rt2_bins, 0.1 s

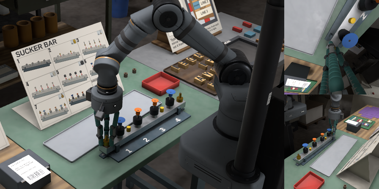R 441 174 62, 0 0 -100, -27 -96 0, 24. Camera -469 1065 1046, 55 -64 -53, -74 -67 5

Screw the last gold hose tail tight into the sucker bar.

0 128 128 128 128 128 86 224
